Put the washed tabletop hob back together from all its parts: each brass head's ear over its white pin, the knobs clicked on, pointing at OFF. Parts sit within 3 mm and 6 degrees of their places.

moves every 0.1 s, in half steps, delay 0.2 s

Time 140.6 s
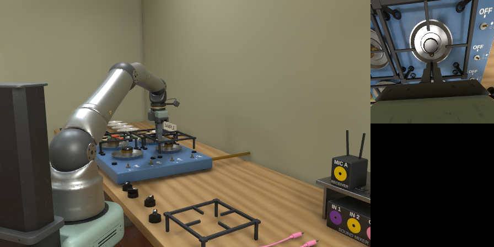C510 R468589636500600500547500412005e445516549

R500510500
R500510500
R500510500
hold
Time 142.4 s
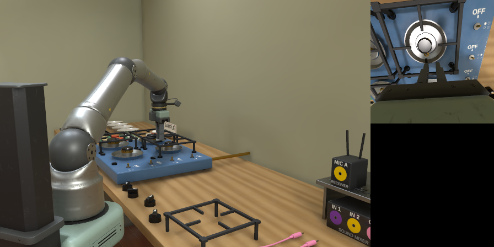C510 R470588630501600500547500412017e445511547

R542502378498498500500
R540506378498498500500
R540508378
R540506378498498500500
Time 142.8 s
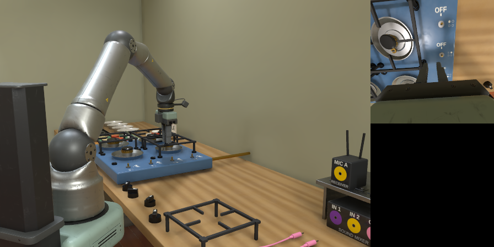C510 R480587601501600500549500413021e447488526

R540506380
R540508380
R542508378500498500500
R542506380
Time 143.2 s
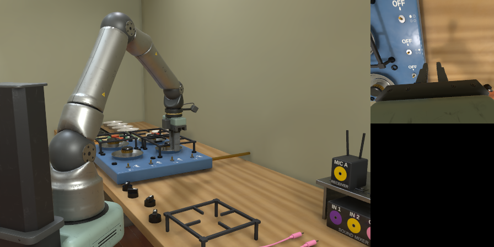C510 R488588577501600500549500413021e448480515

R540506380498498500500
R540506380
R542506380
R542506380500498500500
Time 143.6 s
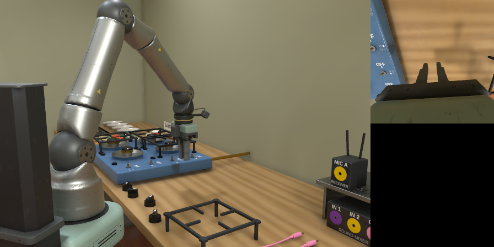C510 R497590550501600500551500414021e449473501

R540506380
R540506380498498500500
R540506380
R542508380
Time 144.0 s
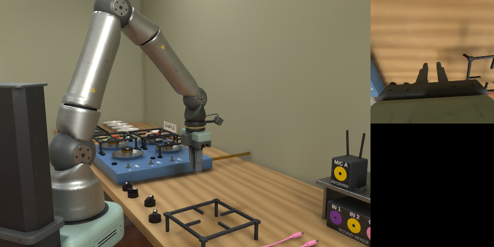C510 R506591523501600501552500414021e450470489

R542508380500498500500
R542510380
R540516382
R537522389498498500500
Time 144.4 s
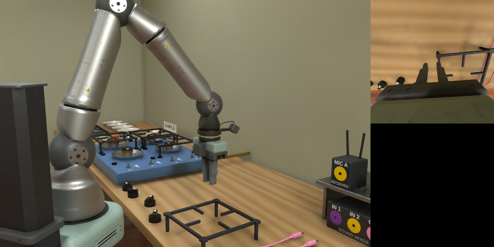C510 R516593496500600501553500415021e453469481

R527530417
R516532451
R508520479
hold
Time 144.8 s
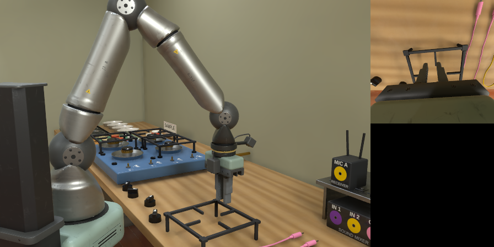C510 R523598475500600500554500416021e462471477

R500500502
hold
hold
hold
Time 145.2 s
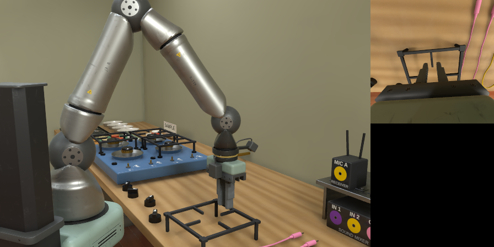C510 R523600473500600500554500416021e464472476

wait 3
R500512500
R498524500
R498528500
R500526498
R500518500
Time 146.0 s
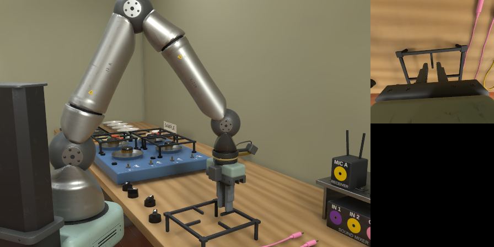C510 R523603474500600500554500416021e466473477

R500510500
R500504500
hold
R500500500500500500478
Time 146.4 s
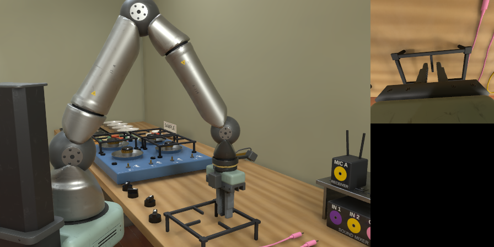C510 R523607473500600500554500416021e469475477

hold
hold
hold
hold
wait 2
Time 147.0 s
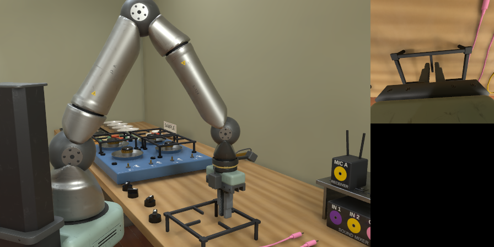C510 R523607473500600500554500416005e470475477

hold
R497474506
R492448519
R472434552
R455434586
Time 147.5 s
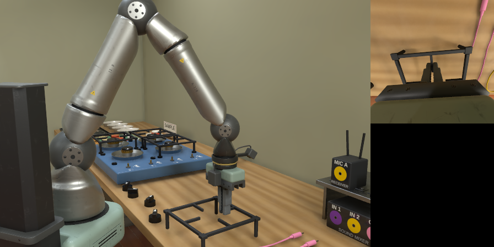C510 R523603474500600500554500416005e468474477

R443450607500502502500
R439470613
R440484617
R438488620500500502500
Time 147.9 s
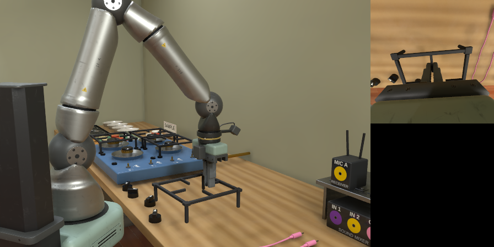C510 R511591497501600500552500415005e449468479

R438490620
R438490620500502500500
R438490622
R438492622500500502500
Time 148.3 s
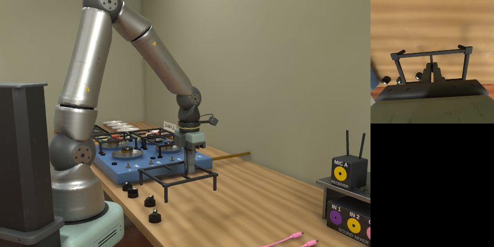C510 R498589520501600500552500414005e445467483

R438492620
R438490620500500502500
R438490620500502502500
R440492619e505522556
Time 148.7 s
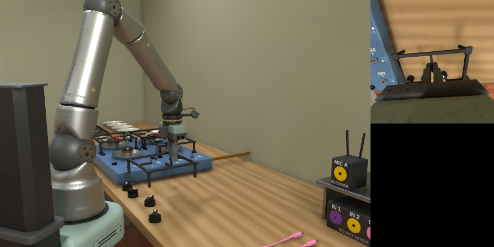C510 R484588547501600500550500414005e443469492

R440490619
R438490620500500502500
R436490620500502502500
R440490619
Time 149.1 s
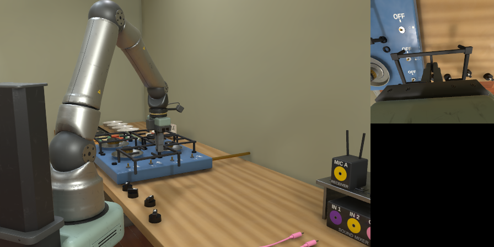C510 R471586574501600500549500413005e443473504

R440490617
R438494618
R438500620502502500500
R441506613
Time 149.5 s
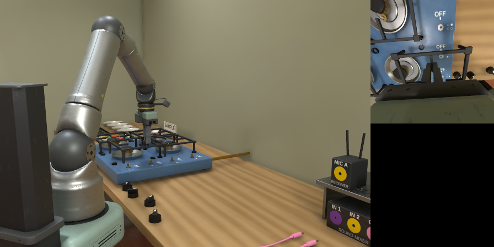C510 R457584600500600500548499412005e440482520

R457518584
R474526550500500502500
R490516523
hold
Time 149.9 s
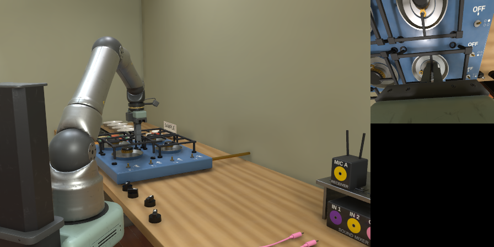C510 R445588622501600500547500412005e435495537

hold
hold
hold
R502504496498500504500
